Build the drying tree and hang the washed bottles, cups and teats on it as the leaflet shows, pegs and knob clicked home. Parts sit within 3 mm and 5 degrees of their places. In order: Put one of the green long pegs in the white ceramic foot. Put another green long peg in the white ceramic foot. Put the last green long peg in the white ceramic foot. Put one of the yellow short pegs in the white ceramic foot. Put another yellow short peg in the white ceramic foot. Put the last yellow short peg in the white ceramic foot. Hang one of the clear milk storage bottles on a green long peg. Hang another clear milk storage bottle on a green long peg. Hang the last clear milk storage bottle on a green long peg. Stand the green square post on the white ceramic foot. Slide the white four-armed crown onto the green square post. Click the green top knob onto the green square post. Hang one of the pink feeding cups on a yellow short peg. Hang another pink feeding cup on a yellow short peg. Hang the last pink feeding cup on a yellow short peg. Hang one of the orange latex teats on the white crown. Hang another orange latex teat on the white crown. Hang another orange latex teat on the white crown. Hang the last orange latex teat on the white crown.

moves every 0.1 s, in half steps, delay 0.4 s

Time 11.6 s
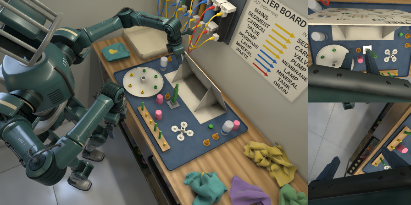C553 R473699364499600500527501596110e434657303 L542691457527596507526500403030e474661502

L434560449497504513500
L433560447497506515500
L434560449497506515500
L434562449497504513500
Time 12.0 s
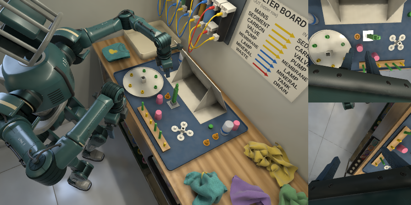C553 R473699364499600500527501596110e434657303 L527704446518598504522500402030e474665504

L436558448496504511500
L441554453498504511500e512516479
L453542463498504511500
L468530474
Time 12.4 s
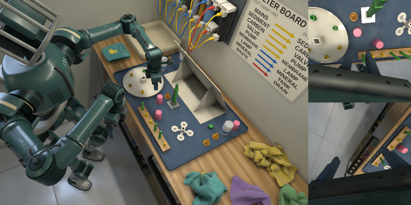C553 R473699364499600500527501596110e434657303 L513717434509600502518500402030e476670502

L483516487
hold
hold
hold
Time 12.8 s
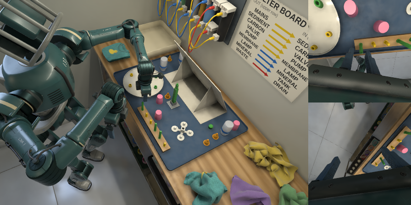C553 R473699364499600500527501596110e434657303 L501729425501600500516500401030e479674497

L502514500
L502528500
L502542502500502500500
L502546502502502500500
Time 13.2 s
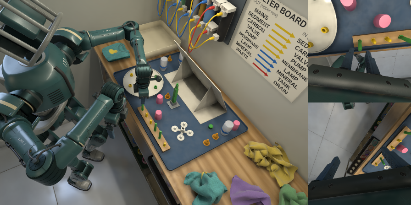C553 R473699364499600500527501596110e434657303 L498731423500600500515500401030e479675496

L500542500
L500530500
L500516500
hold
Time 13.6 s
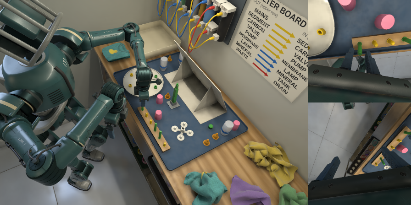C553 R473699364499600500527501596110e434657303 L499738423500600500515500401030e479678496

hold
L500500500500500500470
hold
hold
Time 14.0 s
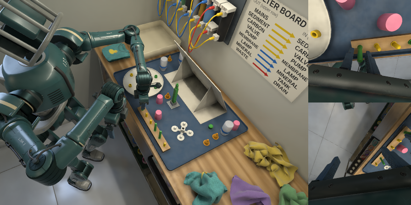C553 R473699364499600500527501596110e434657303 L499743423500600500515500401030e479681496

hold
hold
hold
hold
hold
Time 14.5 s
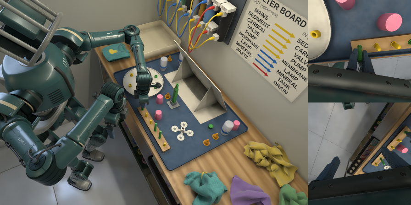C553 R473699364499600500527501596110e434657303 L499743423500600500515500401012e479681496

L500480500
L501462506500498500500
R500500500 L511456532500490500500
L518464564500480500500
L524476585498474500500e463486565
L527488595500470500500e459488564
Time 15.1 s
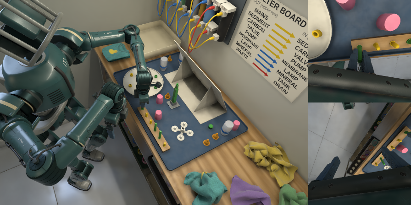C553 R473699364499600500527501596110e434657303 L499739424500600500515500401011e479679496

L529496596500470500500e457494558
L529498596502470500500e456498554
L527498596502470500500e457498548
L527496596500470500500
